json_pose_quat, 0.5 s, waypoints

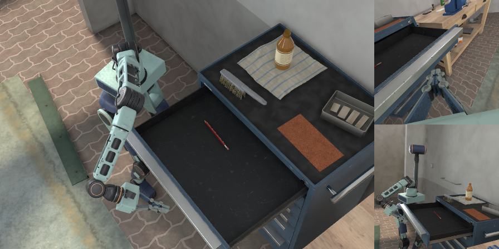R 578 -428 1011, 72 45 -53, 53 -85 0, 0. Camera 1181 -871 2607, -40 42 -82, 79 61 -7
{"arm": {"position": [0.578, -0.428, 1.011], "rotation": [0.134, -0.841, -0.240, -0.467], "gripper": 0.000}}

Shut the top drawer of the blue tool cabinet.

{"arm": {"position": [0.583, -0.410, 1.013], "rotation": [0.133, -0.841, -0.240, -0.466]}}
